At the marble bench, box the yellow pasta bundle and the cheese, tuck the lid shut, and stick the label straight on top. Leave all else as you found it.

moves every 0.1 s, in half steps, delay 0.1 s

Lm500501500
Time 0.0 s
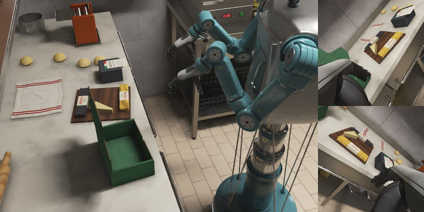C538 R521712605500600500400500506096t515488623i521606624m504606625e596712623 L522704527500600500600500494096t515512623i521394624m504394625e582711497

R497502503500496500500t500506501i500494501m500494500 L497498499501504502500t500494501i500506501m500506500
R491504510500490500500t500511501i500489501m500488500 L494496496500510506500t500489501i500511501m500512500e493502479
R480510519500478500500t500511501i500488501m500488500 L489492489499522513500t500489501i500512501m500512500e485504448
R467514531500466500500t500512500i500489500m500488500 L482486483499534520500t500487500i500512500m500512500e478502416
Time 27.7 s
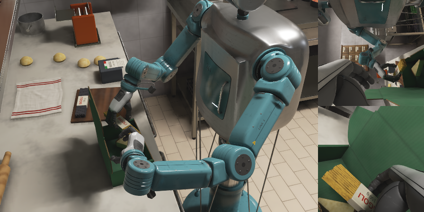C538 R459717491499600501427500431037t515520624i521572625m504572625e496700568 L466682428436559550461532413055t515488624i521418626m504418625e547677409

R515506431499484498500e469468472
R508504458500490500500e488484477
R503502481498496501500
R502500495
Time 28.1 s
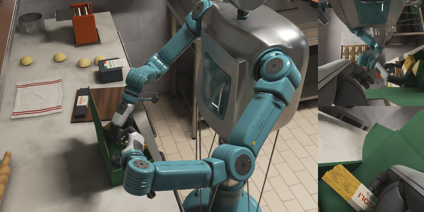C538 R462718478500600501435501424037t515520624i521572625m504572625e492696563 L466681428436558550461532414055t515488624i521418626m504418625e547677409

hold
hold
R493508499
R487520495
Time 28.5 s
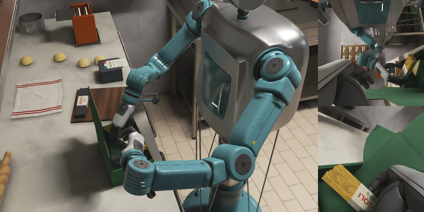C538 R462718478500600500435500424037t515520624i521572625m504572625e492696563 L466682428436558550461532414055t515488624i521418626m504418625e547677409

R484542493
R488562496
R493574499
R497572499
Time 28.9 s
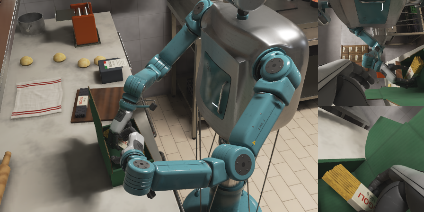C538 R459728477500600500435500424037t515520624i521572625m504572625e495698564 L466682428436558550461532414055t515488624i521418626m504418625e547677409

R500562500
R500548500
R500534500
R502522499
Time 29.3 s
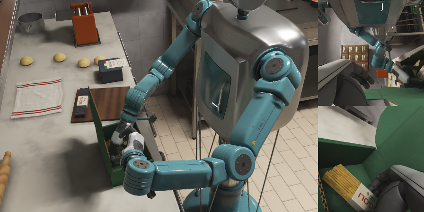C538 R459741477500600500435500424037t515520624i521572625m504572625e498701564 L466681428436558550461532414055t515488624i521418626m504418625e547677409

R503512501
hold
R500500500
hold
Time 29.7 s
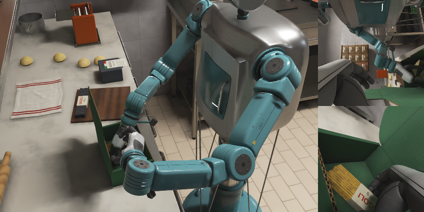C538 R459743477500600500435500424037t515520624i521571625m504572625e498702564 L467681428436558550461532414055t515488624i521418626m504418625e547677409

hold
Rt501506499i500497499m500498499 L493500499
Rt500501500i500500501m500500501 L484500498
R500488500t500499500i500501500m500501500 L472500496
R500474500t500499500i500501500m500502500 L465502495
R500452500t500498500i500502500m500502500 L470500495
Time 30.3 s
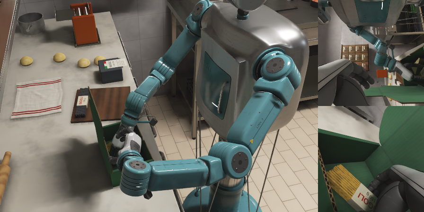C538 R459741477499600500435500424040t515518624i521573625m504573625e498701564 L462682427436558550461532414055t515488624i521418626m504418625e541673410

R503434501t500498500i500503500m500503500 L479500496
R509416505t500494500i500507500m500507500 L490500498
R512404508500498500500e472476501
R505398517496488506500
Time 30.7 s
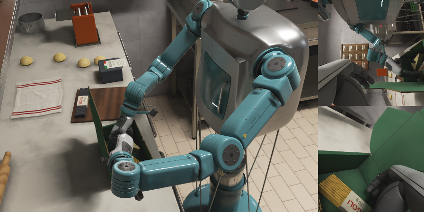C538 R461727477499600500435499424049t515514624i521578625m504579625e493698564 L459682427436558550461532414055t515488624i521418626m504418625e538670411

R494402526493478514500i500502500
R479418539489464520500
R469436545485454526500 L498500501500502500500
R460446549484450528500
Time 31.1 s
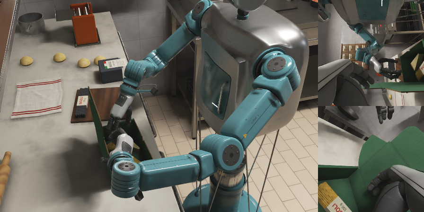C538 R458708483489599492451488414054t515512624i521581625m504581625e487693575 L459682427436558550461532414055t515488624i521418626m504418625e538670411

R460450549484450528500
R459454547483450527500
R459458547483450527500
R457462548482450529500
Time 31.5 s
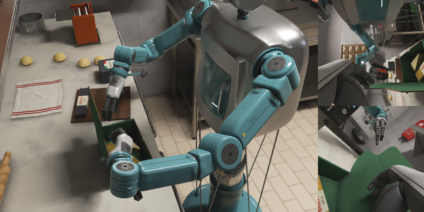C538 R449697493475593474489470405055t515512624i521581625m504581625e485686592 L459682427437558551461532414055t515488624i521418626m504418625e538670412

R458464550482450529500
R458468550484450528500
R457472548484450528500
R456476546484450528500
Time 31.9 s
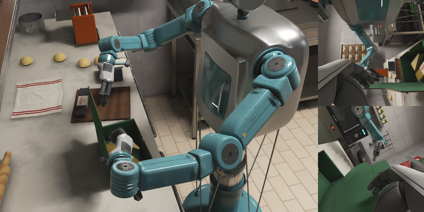C538 R440690502470583453529461413055t515512624i521581625m504581625e484682599 L459682427437558551461532414055t515488624i521418626m504418625e538670412

R456480546482450529500
R456482546482450529500
R458484545482450529500
R459484543485454528500
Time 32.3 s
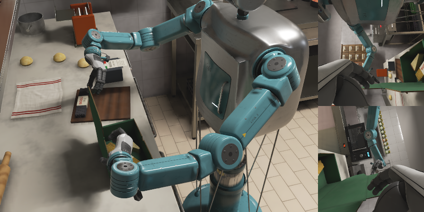C538 R431685511475569432565460435055t515512624i521581625m504581625e480678593 L459682427437558551461532414055t515488624i521418626m504418625e538670412

R463488537487458525500
R472492527491470519500
R483496516495480513500
R492498508
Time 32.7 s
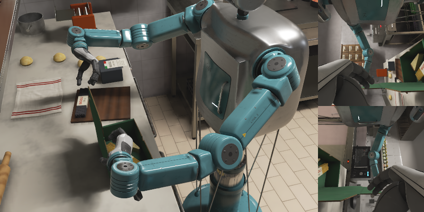C538 R424682518485559421585466459055t515512624i521581625m504581625e474669585 L458682427437558551461532414055t515488624i521418626m504418625e538670412

hold
hold
R504510490 L496508510
R508520477 L492518523
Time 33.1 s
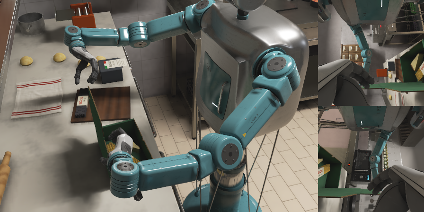C538 R424682518485558420586468461055t515512624i521581625m504581625e474669584 L458682427437558551461532414055t515488624i521418626m504418625e538670412

R513532462 L485532537
R516540455 L482540546
R518546456 L484544545
R515544463 L487544536499498498500
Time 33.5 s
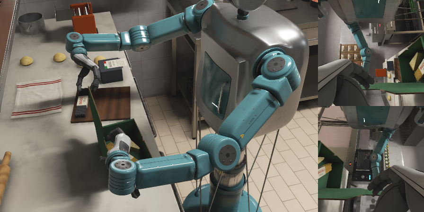C538 R427689510485559420586468461055t515512624i521581625m504581625e475674581 L455689435437558551460532414055t515488624i521418626m504418625e537675416

R511532474502508495500 L491532525502492495500
R508518484504516490500 L495520519505484491500
R509506490504524483500 L501506513507476484500
R508498494504528479500 L504498509509470479500
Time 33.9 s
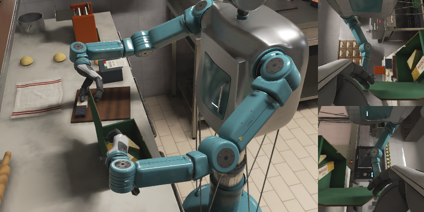C538 R429695505483561423581465454055t515512624i521581625m504581625e479680582 L454695440436561547469536412055t515488624i521418626m504418625e540681417

R510494498507530475500 L506494508510470476500
R513496499509530475500 L508496510512470476500
R513498499508530473500e519514540 L510496509512470476500e538522487
R513498499508530473500t501500500 L510498509511470474500
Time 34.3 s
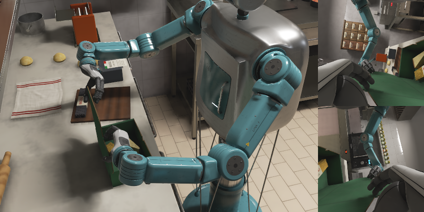C538 R431694505478569431562455436055t514512624i521581625m504582625e483684590 L455694441438569538496545411055t515489624i521418626m504418625e548687416

R513496499506530474500 L511498511513472475500
R514498498505530474500 L509498511515470479500
R516498496499532477500t502501500m500501500 L509498511517468482500t501499500
R515500494497534477500 L508498514517466484500
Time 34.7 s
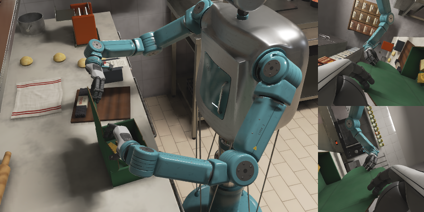C538 R434694505477576439538449423055t514511624i521581625m504581625e486686597 L457694443442575532522552417056t514489624i521418626m505419625e555691414

R517500493495536478500 L507500517518464486500m499499500
R516500491495536478500t503501501 L506500519518464486500t502499501
R520500485496534476500m499501501 L505500524518466486500
R521500478496532476500 L501500530517468484500t503498501
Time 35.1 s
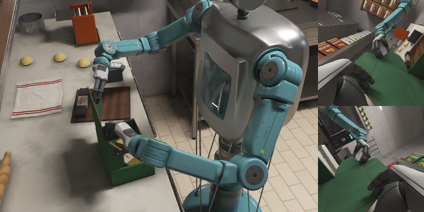C538 R437694504474578443509443418055t514511624i521581625m505581625e490688603 L459694446443578527547557433055t513489624i521418626m504419625e562695415

R525502466495526476500t504501500m499502501 L495500541520474485500t504497500m499498501
R525500455492516480500m499502500 L490500550519484488500t503499500i500501500m500499501
R520500453492502486500t504502500 L486502549515498494500t502493500i500505500m500502500
R514500460493492494500t504502500 L484500539509508501500t502487499i500509499m501505499
